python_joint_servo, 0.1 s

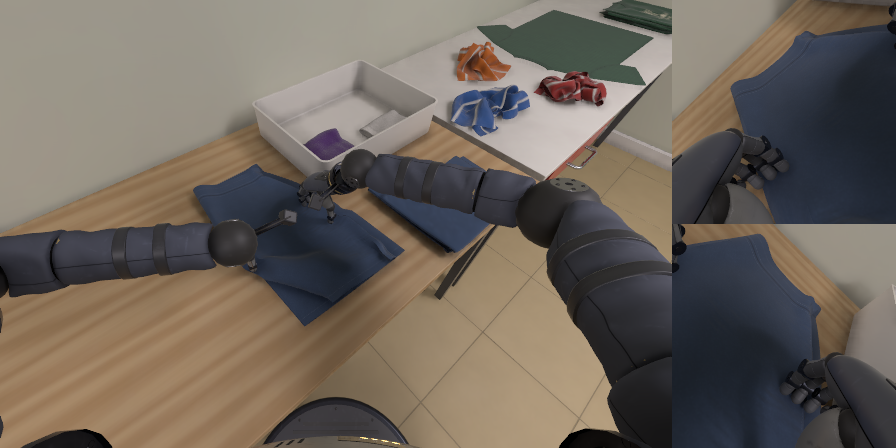R joints 71 16 -93 73 64 -40 18, 605 46 817, 1 2 -100, 67 74 2, 71, tips 15 3 124, 21 90 125, 4 89 125, -12 86 122, -27 85 110. L joints 63 46 -94 119 26 -93 111, 476 203 819, 2 1 -100, -84 -54 -3, 68, tips 15 -6 124, 21 -88 125, 4 -89 125, -12 -86 121, -28 -87 109. Torso joints 687. Base. Head 0 53. Camera 123 0 1390, 61 0 -79, 0 -100 0
right.servo_j([1.244, 0.276, -1.622, 1.279, 1.116, -0.700, 0.309])
right.gripper.move(0.071)
right.move_thumb(0.015, 0.003, 0.124)
right.move_index(0.021, 0.090, 0.125)
right.move_middle(0.004, 0.089, 0.125)
right.move_ring(-0.012, 0.086, 0.122)
right.move_little(-0.027, 0.085, 0.110)
left.servo_j([1.102, 0.799, -1.633, 2.075, 0.455, -1.627, 1.942])
left.gripper.move(0.068)
left.move_thumb(0.015, -0.006, 0.124)
left.move_index(0.021, -0.088, 0.125)
left.move_middle(0.004, -0.089, 0.125)
left.move_ring(-0.012, -0.086, 0.121)
left.move_little(-0.028, -0.087, 0.109)
torso.move(0.687)
base.move(0.000, 0.000, 0.000)
head.move(-0.001, 0.920)

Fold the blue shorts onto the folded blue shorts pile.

right.servo_j([1.234, 0.275, -1.624, 1.269, 1.113, -0.685, 0.304])
right.gripper.move(0.049)
right.move_thumb(0.016, 0.014, 0.124)
right.move_index(0.021, 0.086, 0.125)
right.move_middle(0.004, 0.085, 0.125)
right.move_ring(-0.012, 0.084, 0.122)
right.move_little(-0.028, 0.086, 0.109)
left.servo_j([1.098, 0.796, -1.634, 2.065, 0.452, -1.620, 1.940])
left.gripper.move(0.054)
left.move_thumb(0.016, -0.015, 0.124)
left.move_index(0.020, -0.083, 0.125)
left.move_middle(0.004, -0.085, 0.125)
left.move_ring(-0.012, -0.083, 0.121)
left.move_little(-0.028, -0.084, 0.109)
base.move(0.000, 0.000, 0.001)
head.move(-0.001, 0.922)
